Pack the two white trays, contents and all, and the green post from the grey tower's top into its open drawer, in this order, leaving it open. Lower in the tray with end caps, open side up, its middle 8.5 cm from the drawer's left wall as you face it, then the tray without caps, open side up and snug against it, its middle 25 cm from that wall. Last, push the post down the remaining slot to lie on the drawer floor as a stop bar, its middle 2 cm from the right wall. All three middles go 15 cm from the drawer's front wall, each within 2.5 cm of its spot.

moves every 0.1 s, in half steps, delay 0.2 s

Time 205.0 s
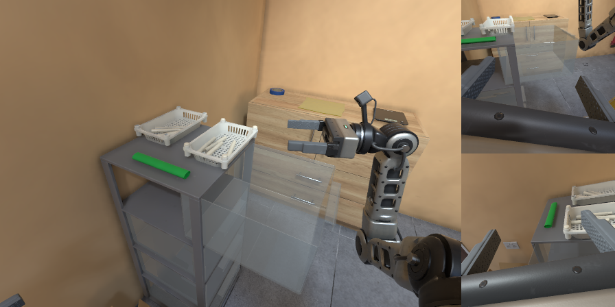C532 R534555362403507522523503597110e597621336 L446581274565507576573525436110e460607190

hold
R500496500 L500496500
R500486500e500486500 L500486500e500486500
R500474500e499472498 L500472500e500472500
R500462500e500462500 L500460500e500462500
R500452500e502452506 L500452500e498458501
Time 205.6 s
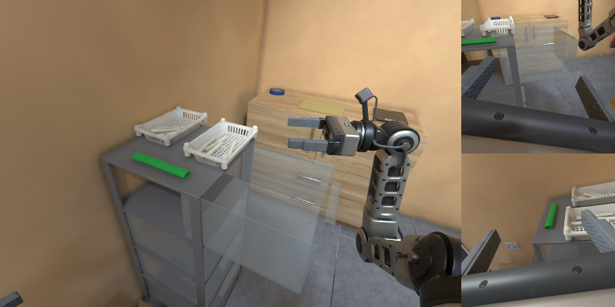C532 R534552362403507522523503597110e597620336 L446579274565507576573525436110e460606190

R500448500e502448509 L500448500e498454501
R500454500e500454503 L500454500e499456498
R500460500e499460498 L500460500e502458499
R500460500e500460497 L500462500e502460499
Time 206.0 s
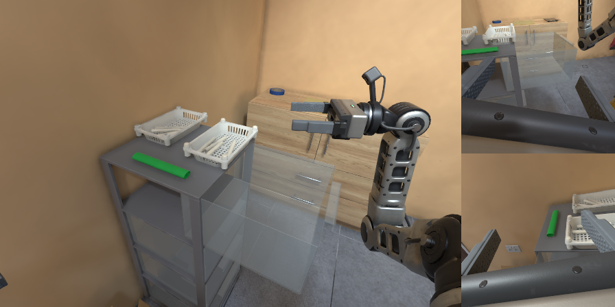C532 R534542362403507522523503597110e597610337 L446569274565507576573525436110e460597190

R500456500e501458502 L500458500e500458500
R500460500e500460500 L500460500e500460500
R500460500e500460500 L500460500e500460500
R500462500e500462497 L500462500e500460500
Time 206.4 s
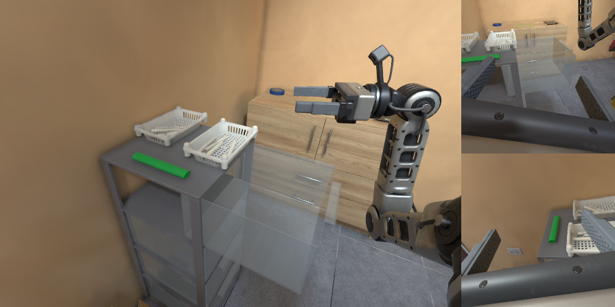C532 R534533362403507522523503597110e597600337 L446560274565507576573525436110e459588190

R500460500e500460500 L500458500e500458500
R500460500e500460500 L500460500e500460500
R500460500e499460498 L500462500e500460500
R500468500e498466491 L500468500e503462497
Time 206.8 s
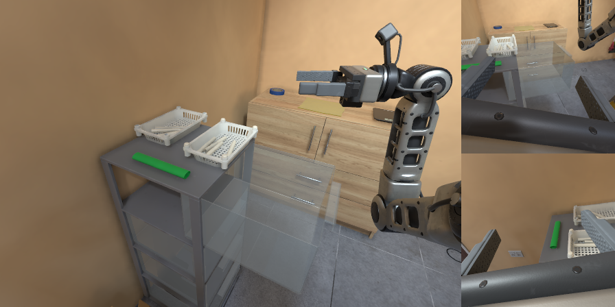C532 R534524362403507522523503597110e597592337 L446551274565507576573525436110e459579190

R500480500e497478490 L500480500e503472497
Le503490500
hold
L500498500
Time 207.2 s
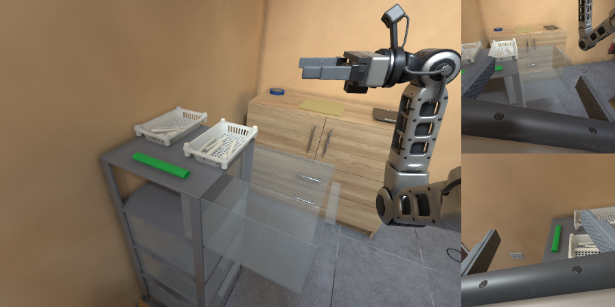C532 R534518362403507522523503597110e597585336 L446545274565507576573525436110e460571190

hold
hold
hold
R497498500
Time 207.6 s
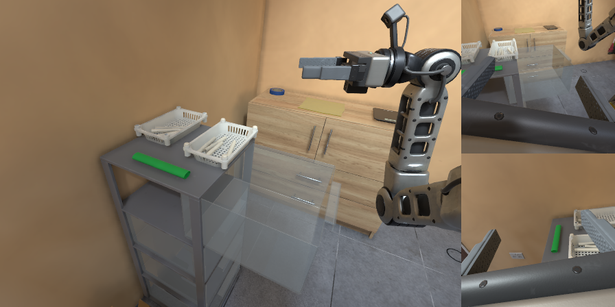C532 R534518362403507522523503597110e597585336 L446545274565507576573525436110e460571190

R492498499497498500500
R485498497493494501500
R477498498489492499500e492490512
R470498498486490499500e488488517
R463498496483490498500e490484519
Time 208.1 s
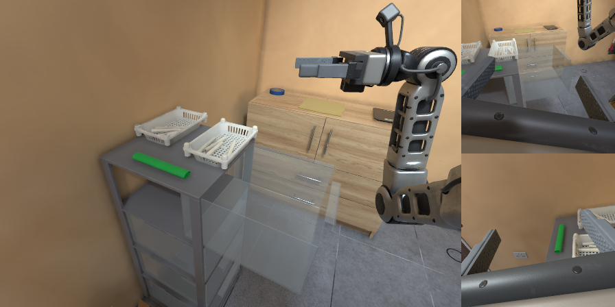C532 R531518361402508519520506598110e597584337 L446545274565507576573525436110e460571190

R458498496480488498500e489482522
R452500495478486495500e487476526
R447504495475486492500e487474526
R442506493473488489500e487470526
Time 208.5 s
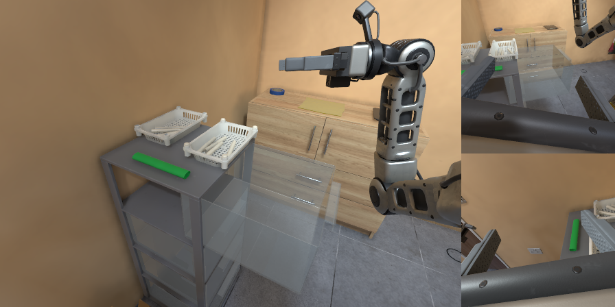C532 R523518360401512509512519597110e594581341 L446545274565507576573525436110e460571190

R440510493469490487500e487468526
R439514495467492485500e489466527
R441520497466494481500e492462528
R442528498467498478500e492460525
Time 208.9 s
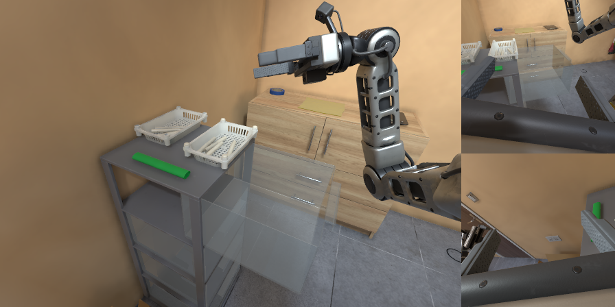C532 R510520359402521497506540592110e592574347 L446545274565507576573525436110e460571190

R444536504467502475500
R449542511466508474500
R454548517464512472500
R462554523465516469500e502454519
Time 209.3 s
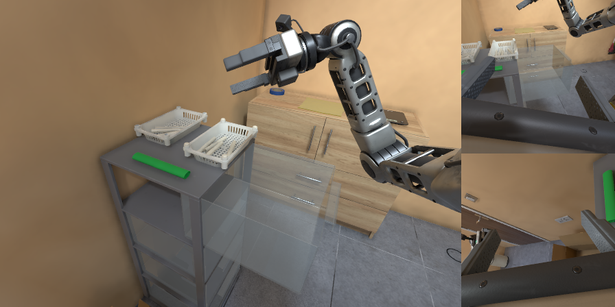C532 R497526360407536489514560579110e590565352 L446545274565507576573525436110e460571190

R473560533466522468500e511450517
R485564541467528470500e513454513
R494566549469532471500e513458510
R504568556472534472500e512456508
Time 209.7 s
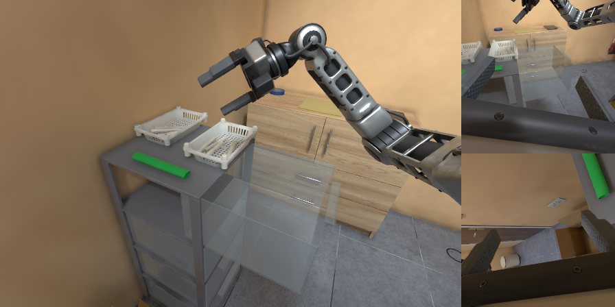C532 R490539365416554490539572557110e590555356 L446545274565507576573525436110e460571190

R517568561473538473500e517460504
R528566565475540476500e520464502
R537562568478540477500e521464501
R546558569479542478500e520470499
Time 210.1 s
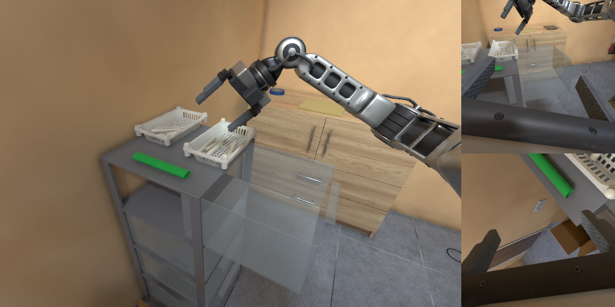C532 R492554378428569497566570527110e593547358 L446545274565507576573525436110e460571190

R552554566482542481500e517474499
R554552562486540483500e520478496
R555544558489536486500e522480495
R557538551488534489500e517484496
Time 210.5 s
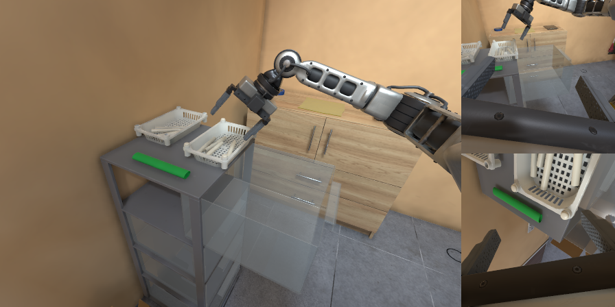C532 R502566392440579507579561494110e597540358 L446545274565507576573525436110e460571190

R554534544490532490500e516486497
R548530536492526491500e513488497
R541522531494522492500e510492497
R532516523495518494500e507496496
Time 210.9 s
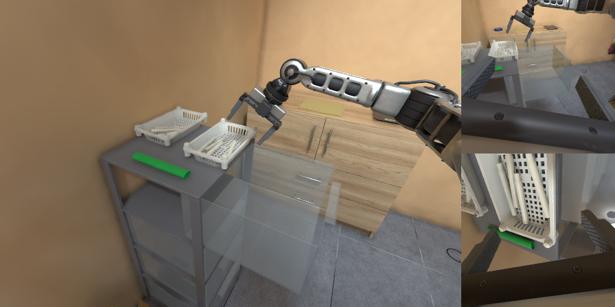C532 R513574403449585514579553470110e601536357 L446545274565507576573525436110e460571190

R523512515497512497500e507496499
R512506508499506498500e504496499
hold
R500500500
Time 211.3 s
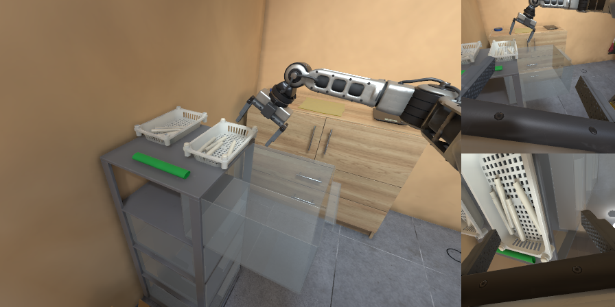C532 R520578408454587517577549459110e603535356 L446545274565507576573525436110e460571190

hold
hold
R484530505500500500460
R469558510500500500460
R466566509500498500460
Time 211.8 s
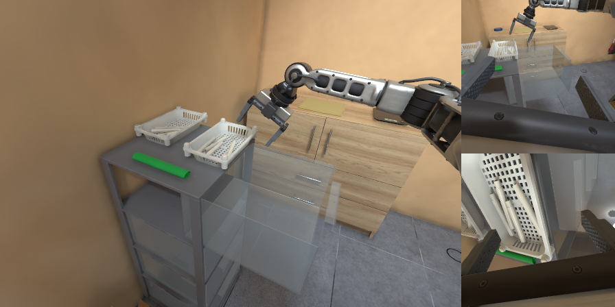C532 R520578408454587517577549459110e603535356 L446545274565507576573525436110e460571190

R472552510502500499460
R476542509502500499465
R479538506500500500500
R488524505
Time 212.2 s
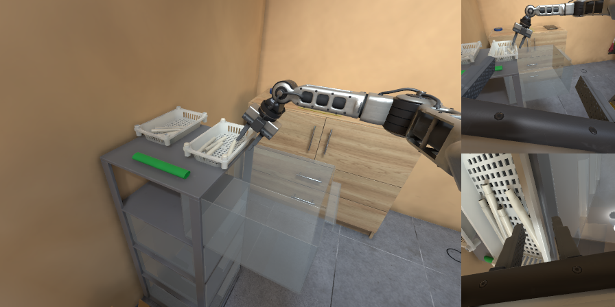C532 R513591410454587517577548459031e597540358 L446545274565507576573525436110e460571190

hold
hold
R500498500500500500469
hold
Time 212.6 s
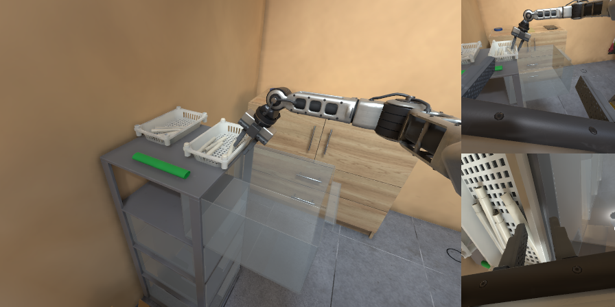C532 R511595411454587516577548459031e593543358 L446545274565507576573525436110e460571190

hold
hold
R502502499500500500500
hold
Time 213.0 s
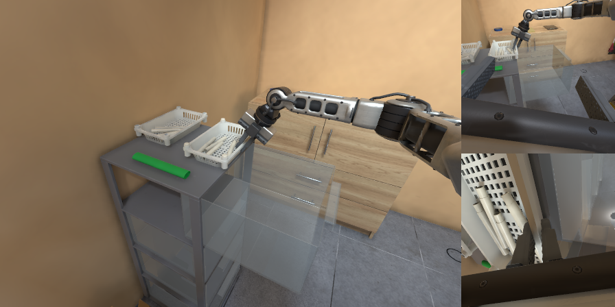C532 R511595411454587517577548459010e593543358 L446545274565507576573525436110e460571190

hold
R500500500
hold
R500498500
R502484499
R503466497
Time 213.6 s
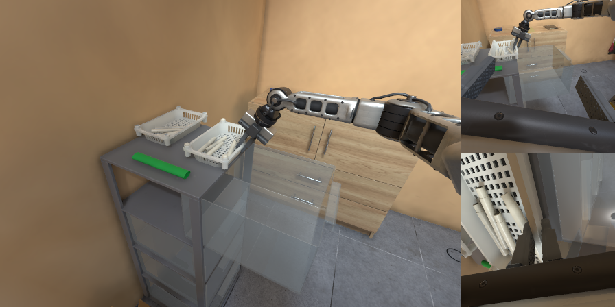C532 R511595411454587517577549459010e594543358 L446545274565507576573525436110e460571190

R506448498
R508442494500498500500
R510452487500488500500
R513472481500478500500
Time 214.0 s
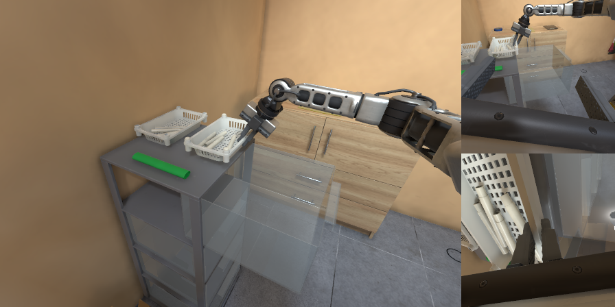C532 R512587410454587516577548459010e595541358 L446545274565507576573525436110e460571190

R514488476500470503500
R516496472500464503500
R517500470500462500500
R517502470500462500500
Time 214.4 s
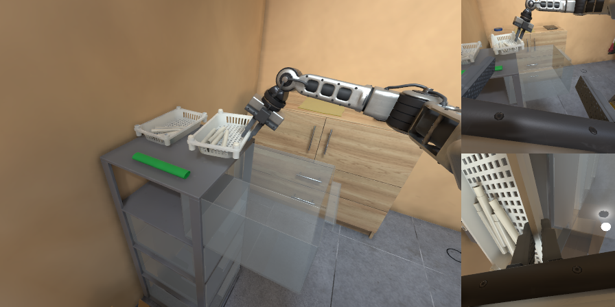C532 R515582406452587508583549474010e598538358 L446545274565507576573525436110e460571190

R519504469500462500500
R520504471500462500500
R520502471500462500500
R519502469498464501500
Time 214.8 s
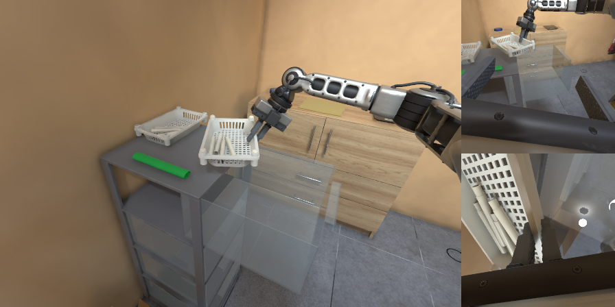C532 R519582399452587494588548499010e601537357 L446545274565507576573525436110e460571190

R519502469498464501500
R520504471500462500500
R520502471500462500500
R522502469500462500500
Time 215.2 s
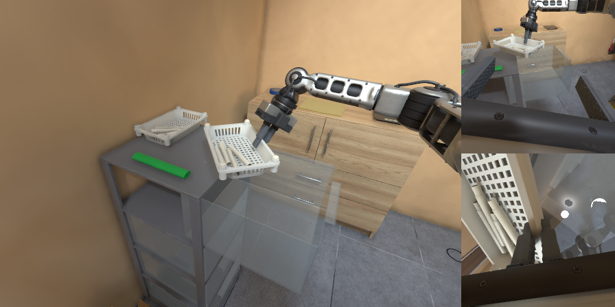C532 R523583392455587480584549523010e603536356 L446545274565507576573525436110e460571190

R522502469500462500500
R521502472499462498500
R521504472497464500500
R521504472498464501500
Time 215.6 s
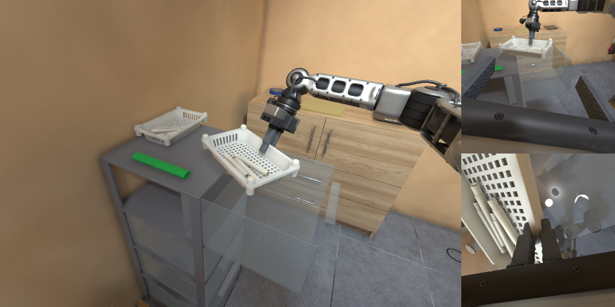C532 R528583386463587469574548547010e603536356 L446545274565507576573525436110e460571190

R520506474500462500500
R519508476500462500500
R516510479500462500500
R515516480500464500500
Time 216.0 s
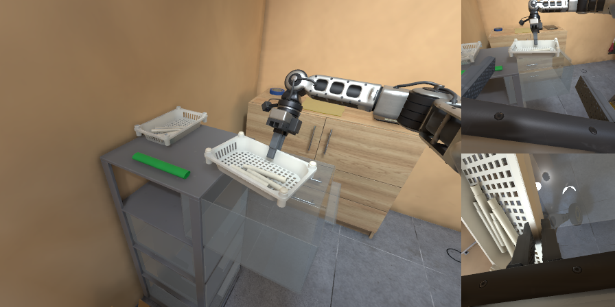C532 R532585380473587459558549566010e602536356 L446545274565507576573525436110e460571190

R515536480500476500500
R515562480497488500500
R510586487
R502602493
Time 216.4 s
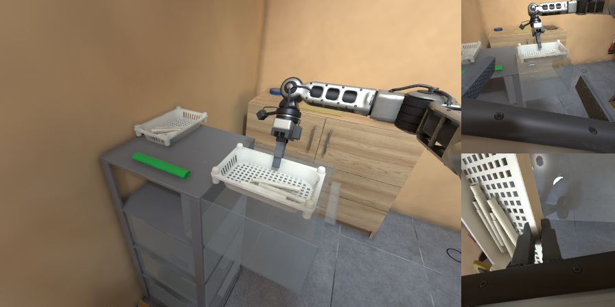C532 R535591376483587454542548577010e601538357 L446545274565507576573525436110e460571190

R500610497500500500500e484524503
R500610500e478530502
R498606501
R500608497
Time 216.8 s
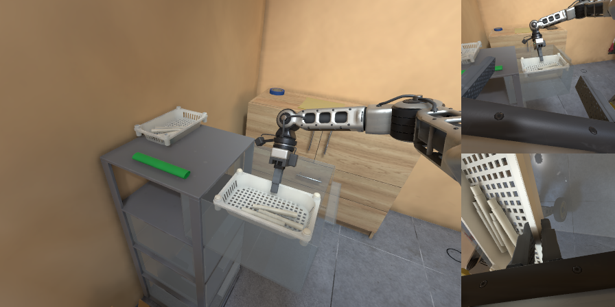C532 R536613374483587453541549577010e599542357 L446545274565507576573525436110e460571190

R500604497
R500594497
R499574496
R498552494
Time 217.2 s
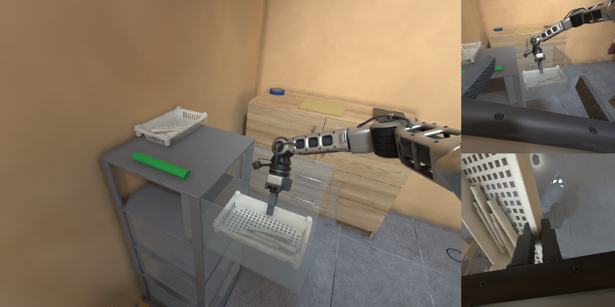C532 R536636374483587453541550576010e593552357 L446545274565507576573525436110e460571190

R498536494
R496526495503500500520
R497514497
R500504500500500500500
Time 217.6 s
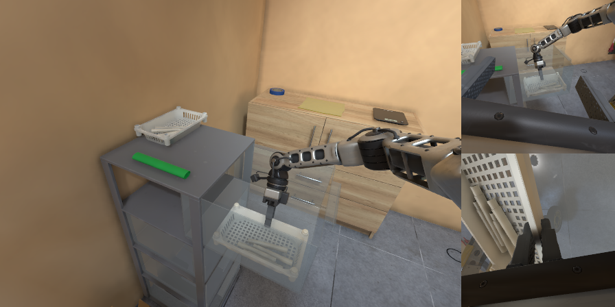C532 R536647373483587453541549577010e588560355 L446545274565507576573525436110e460571190

R500500500
hold
hold
hold
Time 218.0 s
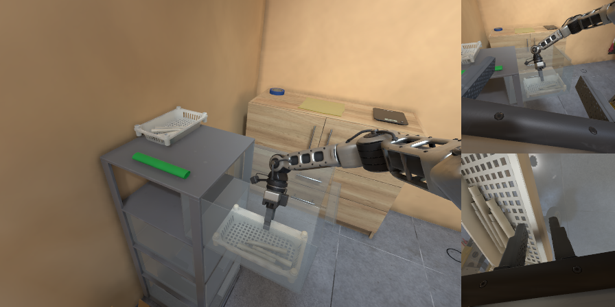C532 R535648373483587454541549577030e587561355 L446545274565507576573525436110e460571190

R503482510500500500503
R506462521500498500505
R504440530506496501500
R498424533513492503500
R487410531521484504500
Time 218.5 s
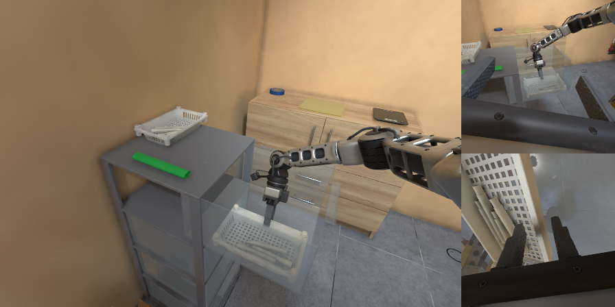C532 R536645375483587454541549577035e588559356 L446545274565507576573525436110e460571190

R476404527528480503503
R470404527533478502500
R470404527533476502500
R464408529533476502500
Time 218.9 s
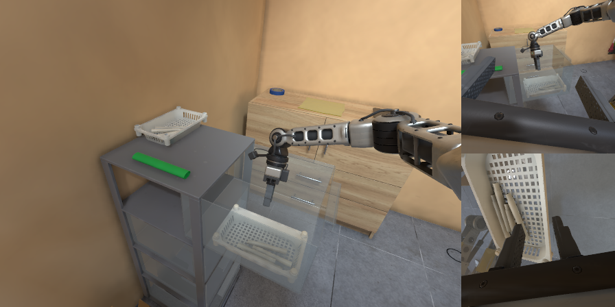C532 R533626381486593466531537588038e593549358 L446545274565507576573525436110e460571190

R459414531532478505500
R454424535535476505500
R449432539537474504503
R443444541539472504500
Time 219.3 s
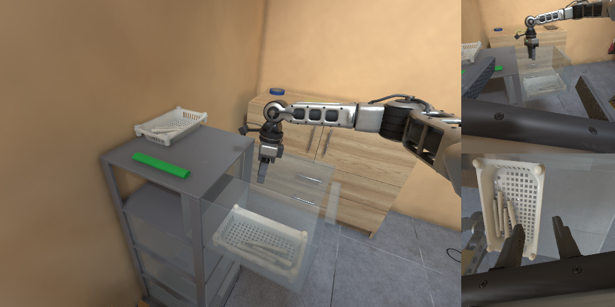C532 R526606388488598488514514598038e594543358 L446545274565507576573525436110e460571190

R440452544542472504500
R434458546544470503500
R430462550545470504503
R428464551543470506503
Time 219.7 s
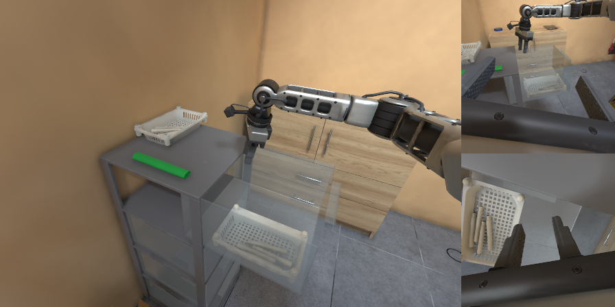C532 R514593397484598515494484599038e589543360 L446545274565507576573525436110e460571190

R427464550543470506500
R426464548545470504500
R424464549545470504500
R426464548543470506500
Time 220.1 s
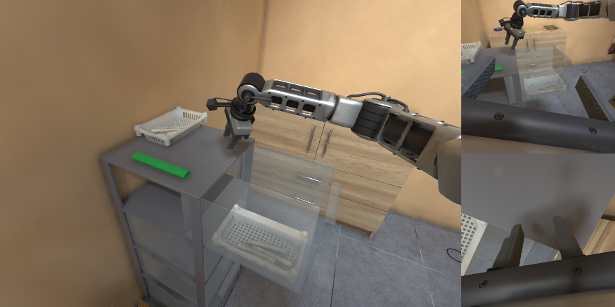C532 R498585408475588541474453584041e580544360 L446545274565507576573525436110e460571190

R426464548543468506500
R426464548545468504500
R427464544542470504500
R440468537537476504500
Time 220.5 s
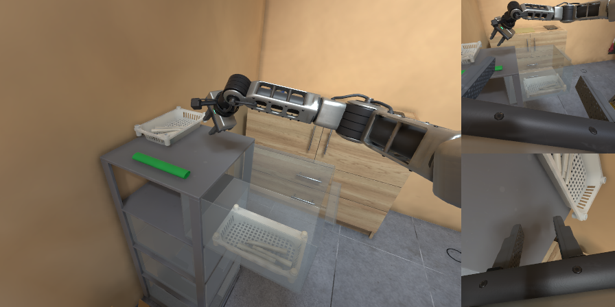C532 R482576418460570559459428557041e571545360 L446545274565507576573525436110e460571190

R455476527527482504500
R476490515515490503500
hold
R500502500
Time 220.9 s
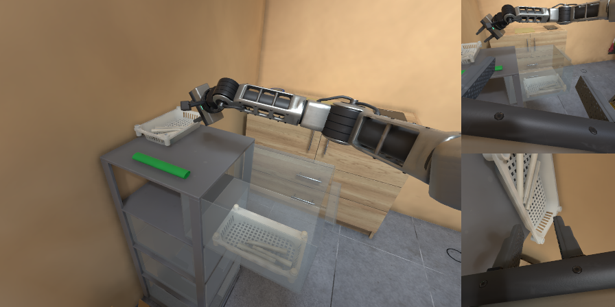C532 R468569426447552567453416527041e563546359 L446545274565507576573525436110e460571190

hold
R500502500 L500502500
R500512500e501502502 L500510500e502508499
R500528500e501520502 L500526500e500524500
R501540502e500538500 L500542500e500540500
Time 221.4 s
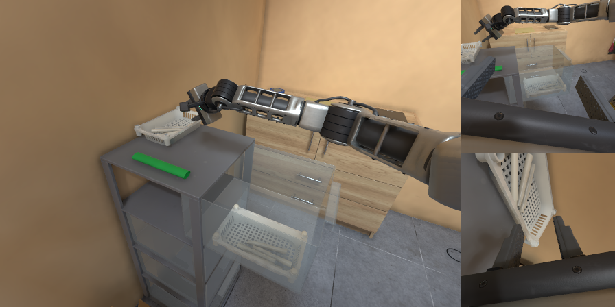C532 R467569426446550568453415525041e563547359 L446545274565507576573525436110e460571190

R500548500e500546500 L500548500e502546499
R500546500e500544500 L500544500e500542500
R500536500e500540500 L500536500e498538501
R500520500e500526500 L500522500e498524501
